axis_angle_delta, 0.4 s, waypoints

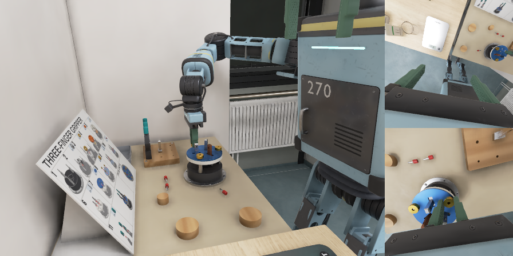R 420 -262 120, 0 1 -100, -10 -99 -1, 24. L 336 184 481, 0 0 -100, 0 -100 0, 110. Base. Camera 663 553 473, -26 -91 -33, -96 29 -4

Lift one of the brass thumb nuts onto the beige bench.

right position: 0.0 0.0 0.2; rotation: 0.00 0.00 1.00 47.5; gripper: 1.8
left position: 0.0 0.0 0.0
